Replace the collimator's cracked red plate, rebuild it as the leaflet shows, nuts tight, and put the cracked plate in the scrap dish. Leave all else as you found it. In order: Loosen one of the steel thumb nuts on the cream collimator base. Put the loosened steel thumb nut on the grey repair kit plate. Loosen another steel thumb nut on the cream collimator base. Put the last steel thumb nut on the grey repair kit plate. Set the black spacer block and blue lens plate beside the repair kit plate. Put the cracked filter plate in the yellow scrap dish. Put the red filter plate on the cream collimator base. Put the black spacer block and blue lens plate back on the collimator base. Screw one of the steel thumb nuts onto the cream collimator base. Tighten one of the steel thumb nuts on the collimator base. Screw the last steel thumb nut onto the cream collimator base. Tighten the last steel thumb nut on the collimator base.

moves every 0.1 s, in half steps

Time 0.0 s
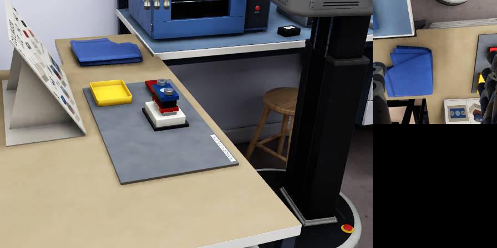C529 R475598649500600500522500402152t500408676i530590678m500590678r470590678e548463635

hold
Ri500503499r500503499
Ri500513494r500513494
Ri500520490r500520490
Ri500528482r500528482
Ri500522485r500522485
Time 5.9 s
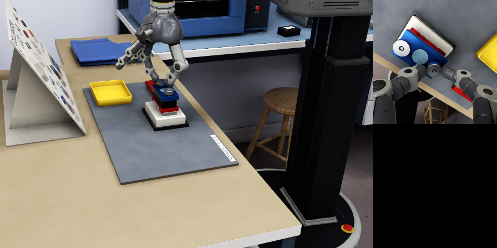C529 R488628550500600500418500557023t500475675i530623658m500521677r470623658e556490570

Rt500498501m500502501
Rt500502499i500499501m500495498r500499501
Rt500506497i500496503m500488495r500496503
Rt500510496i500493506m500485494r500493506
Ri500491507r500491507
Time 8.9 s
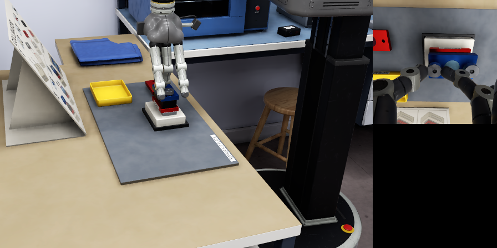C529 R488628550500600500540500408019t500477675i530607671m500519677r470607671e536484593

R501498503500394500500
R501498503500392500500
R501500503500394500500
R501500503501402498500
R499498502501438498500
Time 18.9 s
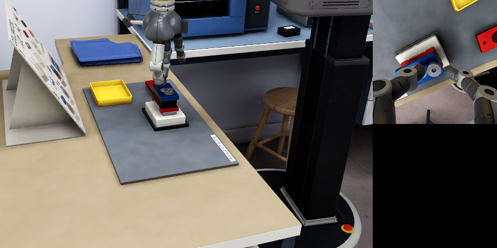C529 R488626550500600500529500596030t500472676i530625657m500526678r470618663e567499558

R500502500500606500500r500506494
R499502502500608500500r500507494
R500502500500600500500t500504500m500496500
R500504500500560500500t500505500m500495500
R500504500500518500500m500495500
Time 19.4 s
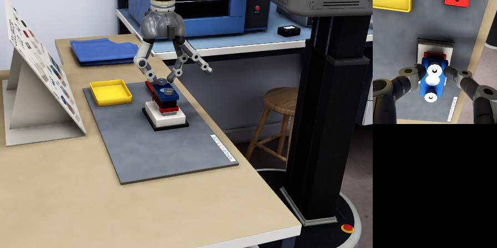C529 R488627550500600500593500538025t500474676i530625657m500523678r470624658e574509551

R501502503500502500500t500505500m500495500
Rt500502499i500499501m500497499
Rt500504498i500495504m500493497r500497502
Rt500507497i500493506m500489495r500493506
R500500500500492500500i500493506r500490508
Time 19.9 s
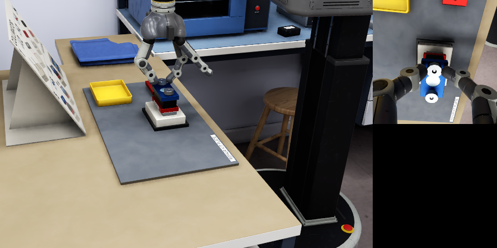C529 R488627550500600500593500537021t500476676i530621660m500521677r470620662e574509551

R500500500500454500500t500508498i500492506m500490497r500492506e491486509
R499500502500412500500i500492506r500494504
R499498502500394500500i500492506r500497502
R499498502500392500500i500492505
R499500502500392500500i500492505
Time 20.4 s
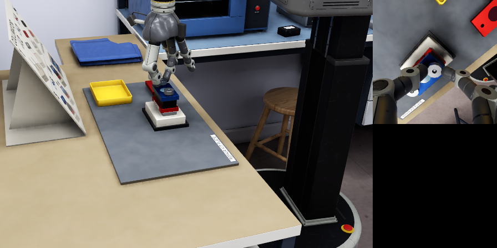C529 R488627550500600500541500591021t500476676i530610668m500521678r470605672e568501557

R500500500500392500500i500492505r500503498
R499500502500392500500i500492505
R499500502500392500500
R500500500500394500500
R500500500500394500500e471478532
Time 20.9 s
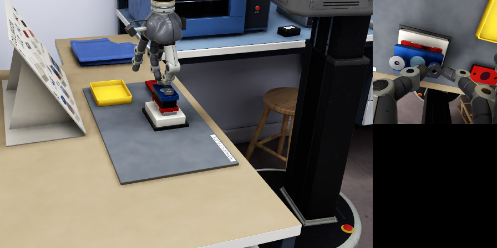C529 R488627550500600500442500581021t500476676i530600675m500521678r470606672e559491567

R500500500500392500500
R498500499500392500500
R498498499501392498500
R500500500501394498500
R500500500500394500500
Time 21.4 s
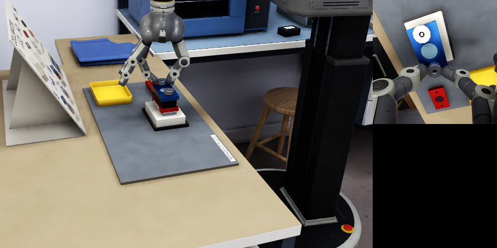C529 R488627550500600501400500490021t500476676i530599675m500521678r470606672e550486577

R500500500498392499500
R500500500498392499500e473492531
R500500500500394500500
R500500500500394500500
R500500500500392500500
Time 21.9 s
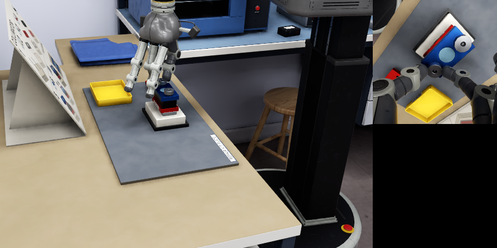C529 R488627550500600500458500409021t500477676i530599675m500521678r470606672e542484586

R500500500500392500500
R500500500500392500500
R500500500500394500500
R502500501500394500500
R502500501500392500500
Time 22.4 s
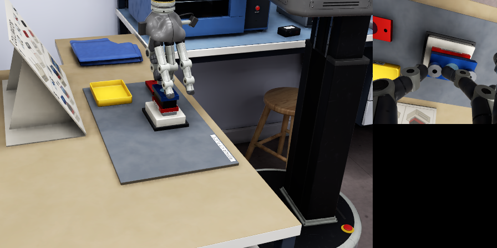C529 R488627550500600500558500418021t500477676i530599675m500521678r470606672e535483596

R502500501501394498500e476504526
R500500500501394498500
R500500500500400500500
R502500501498438499500
R500500500500480500500t500506498m500492497r500502499
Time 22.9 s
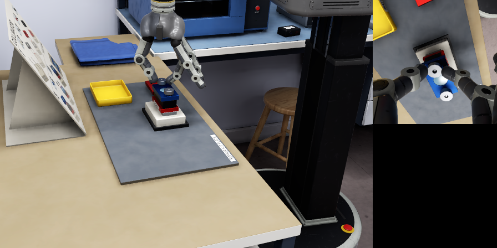C529 R488627550500600500600500494021t500477676i530599675m500521678r470606672e528485603

R500498500t500502499m500497499r500501500
R502498501500508500500t500499500m500501500
R500498500498548499500t500498500m500502500
R500496500500588500500t500497500m500504500
R501496498500606500500t500497500
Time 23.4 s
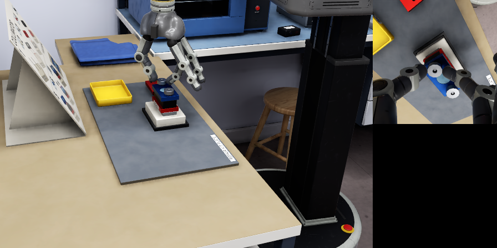C529 R488626550500600500592500461025t500475676i530599675m500523678r470606672e531484601

R500500500500608500500i500508495m500503500r500507496e530494466
R499500502500608500500i500514491r500508495
R498498499500608500500t500499500i500519487r500513490
R500500500500608500500i500515489r500512490
R500500500500606500500i500512490r500509492
